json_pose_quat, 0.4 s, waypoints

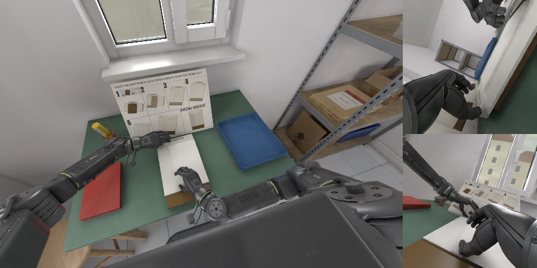R 346 8 41, 49 51 -71, 82 2 58, 38, tips 13 15 101, 18 65 105, 3 66 105, -10 66 102, -23 68 92. L 550 39 37, 35 -57 -74, 17 82 -55, 38, tips 12 -15 104, 18 -65 105, 3 -66 105, -11 -66 102, -23 -68 92. Base. Camera 123 -21 632, 57 -17 -80, -28 -96 0
{"right": {"position": [0.346, 0.008, 0.041], "rotation": [0.028, 0.586, 0.715, 0.381], "gripper": 0.038, "thumb": [0.013, 0.015, 0.101], "index": [0.018, 0.065, 0.105], "middle": [0.003, 0.066, 0.105], "ring": [-0.010, 0.066, 0.102], "little": [-0.023, 0.068, 0.092]}, "left": {"position": [0.550, 0.039, 0.037], "rotation": [0.196, 0.031, 0.933, -0.300], "gripper": 0.038, "thumb": [0.012, -0.015, 0.104], "index": [0.018, -0.065, 0.105], "middle": [0.003, -0.066, 0.105], "ring": [-0.011, -0.066, 0.102], "little": [-0.023, -0.068, 0.092]}, "base": [0.000, 0.000, 0.000]}

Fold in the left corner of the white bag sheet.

{"right": {"position": [0.346, 0.007, 0.038], "rotation": [0.030, 0.586, 0.715, 0.380], "gripper": 0.049, "thumb": [0.009, 0.006, 0.102], "index": [0.018, 0.066, 0.105], "little": [-0.023, 0.069, 0.092]}, "left": {"position": [0.552, 0.044, 0.029], "rotation": [0.195, 0.026, 0.933, -0.301], "gripper": 0.039, "thumb": [0.014, -0.013, 0.104], "middle": [0.003, -0.065, 0.105]}, "base": [0.000, -0.001, 0.001]}
